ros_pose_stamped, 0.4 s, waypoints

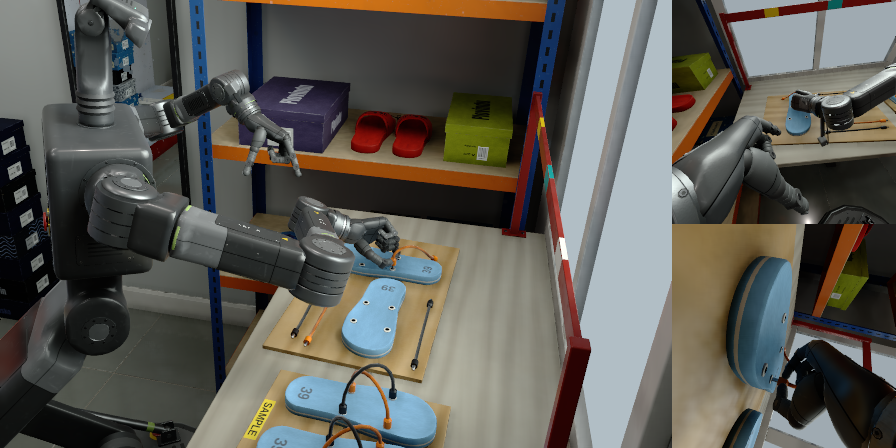R 590 -137 47, 52 -70 -50, 81 58 2, 2, tips 18 34 107, 18 57 108, 6 45 62, -10 43 56, -22 42 51. L 391 115 188, -19 -46 -87, -93 37 0, 72, tips 15 12 123, 15 -105 124, 6 -43 74, -10 -40 66, -22 -39 59. Base. Camera -29 -1215 766, 36 82 -45, 92 -39 3
right_pose: {position: {x: 0.5902, y: -0.1372, z: 0.0468}, orientation: {x: 0.400, y: 0.767, z: -0.220, w: 0.451}}
right_gripper: {position: 0.0016}
right_thumb: {thumb_x: 0.0179, thumb_y: 0.0343, thumb_z: 0.1065}
right_index: {index_x: 0.0184, index_y: 0.0565, index_z: 0.1082}
right_middle: {middle_x: 0.0064, middle_y: 0.0452, middle_z: 0.0622}
right_ring: {ring_x: -0.0103, ring_y: 0.0431, ring_z: 0.0563}
right_little: {little_x: -0.0220, little_y: 0.0422, little_z: 0.0512}
left_pose: {position: {x: 0.3912, y: 0.1145, z: 0.1876}, orientation: {x: 0.542, y: -0.800, z: 0.144, w: 0.215}}
left_gripper: {position: 0.0717}
left_thumb: {thumb_x: 0.0152, thumb_y: 0.0123, thumb_z: 0.1230}
left_index: {index_x: 0.0149, index_y: -0.1054, index_z: 0.1236}
left_middle: {middle_x: 0.0060, middle_y: -0.0433, middle_z: 0.0745}
left_ring: {ring_x: -0.0102, ring_y: -0.0399, ring_z: 0.0663}
left_little: {little_x: -0.0216, little_y: -0.0394, little_z: 0.0594}
base: {forward: 0.0000, left: 0.0000, turn_left: 0.000}

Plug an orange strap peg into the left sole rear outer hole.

right_pose: {position: {x: 0.5900, y: -0.1370, z: 0.0438}, orientation: {x: 0.399, y: 0.767, z: -0.220, w: 0.451}}
right_gripper: {position: 0.0000}
right_thumb: {thumb_x: 0.0183, thumb_y: 0.0397, thumb_z: 0.1044}
right_index: {index_x: 0.0195, index_y: 0.0505, index_z: 0.1042}
right_middle: {middle_x: 0.0063, middle_y: 0.0453, middle_z: 0.0622}
right_ring: {ring_x: -0.0106, ring_y: 0.0425, ring_z: 0.0560}
right_little: {little_x: -0.0216, little_y: 0.0423, little_z: 0.0514}
left_pose: {position: {x: 0.3911, y: 0.1144, z: 0.1877}, orientation: {x: 0.542, y: -0.800, z: 0.143, w: 0.215}}
left_thumb: {thumb_x: 0.0151, thumb_y: 0.0120, thumb_z: 0.1231}
left_index: {index_x: 0.0148, index_y: -0.1057, index_z: 0.1242}
left_middle: {middle_x: 0.0062, middle_y: -0.0432, middle_z: 0.0743}
left_ring: {ring_x: -0.0102, ring_y: -0.0399, ring_z: 0.0667}
left_little: {little_x: -0.0214, little_y: -0.0395, little_z: 0.0594}
